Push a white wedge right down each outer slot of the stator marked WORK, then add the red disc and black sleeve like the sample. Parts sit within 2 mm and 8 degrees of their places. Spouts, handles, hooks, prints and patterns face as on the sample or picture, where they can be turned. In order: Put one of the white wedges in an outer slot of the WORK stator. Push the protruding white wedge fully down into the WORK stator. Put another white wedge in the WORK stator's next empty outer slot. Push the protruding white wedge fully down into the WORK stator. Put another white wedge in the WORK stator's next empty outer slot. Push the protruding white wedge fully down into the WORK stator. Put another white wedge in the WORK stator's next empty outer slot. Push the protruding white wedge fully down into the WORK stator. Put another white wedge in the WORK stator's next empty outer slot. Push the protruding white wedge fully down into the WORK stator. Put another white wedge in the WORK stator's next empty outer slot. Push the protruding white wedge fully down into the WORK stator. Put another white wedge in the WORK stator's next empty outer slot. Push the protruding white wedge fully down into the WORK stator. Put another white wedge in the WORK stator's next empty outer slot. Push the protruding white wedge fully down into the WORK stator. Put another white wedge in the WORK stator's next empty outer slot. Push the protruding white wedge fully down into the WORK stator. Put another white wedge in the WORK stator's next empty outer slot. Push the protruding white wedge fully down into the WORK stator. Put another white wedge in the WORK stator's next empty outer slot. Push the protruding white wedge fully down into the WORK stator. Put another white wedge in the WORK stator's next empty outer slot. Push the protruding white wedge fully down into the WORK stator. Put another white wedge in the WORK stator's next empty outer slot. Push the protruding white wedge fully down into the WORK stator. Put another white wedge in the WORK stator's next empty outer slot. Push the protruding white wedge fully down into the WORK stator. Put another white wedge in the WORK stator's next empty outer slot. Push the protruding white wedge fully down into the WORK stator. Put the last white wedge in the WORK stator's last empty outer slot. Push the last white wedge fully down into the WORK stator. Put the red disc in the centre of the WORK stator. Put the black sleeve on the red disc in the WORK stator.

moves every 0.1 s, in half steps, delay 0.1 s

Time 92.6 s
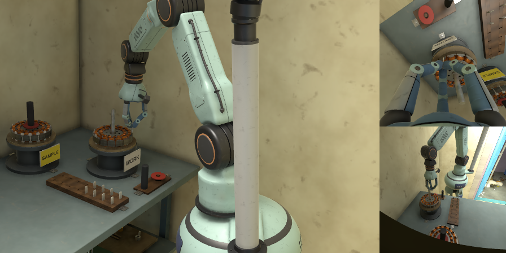C521 R463654643500600500401500488001t500493645i506505644m490506647e497545578

R487502572502464499500
R463506563500464500500
R448508549500466500500
R448508531503472501500
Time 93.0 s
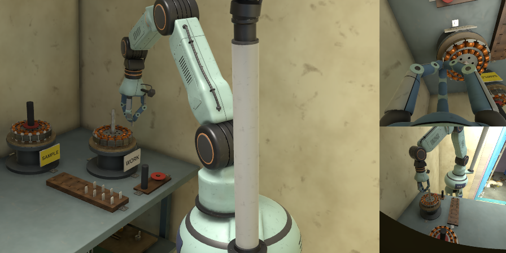C521 R457655659500600499409500459001t500493645i506505644m490506647e493555591

R462506518503480501500
R481502507
hold
R498500501
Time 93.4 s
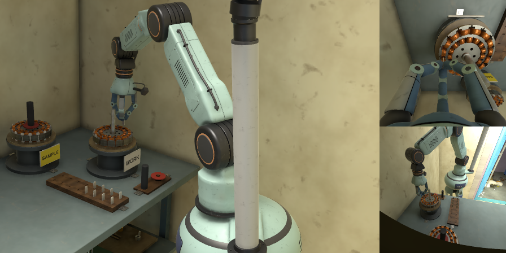C521 R452656662500600500413500451001t500493645i506505644m490506647e490558593

hold
hold
R503500503503498501500
R505502506504498500500
R503504507504498500500
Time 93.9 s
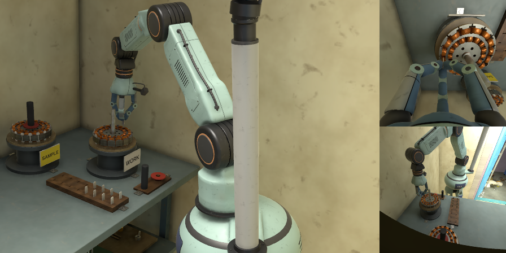C521 R452656662500600501413500451001t500493645i506505644m490506647e491558593

R503506507504498500500
R502508504
R499510498
R498512496
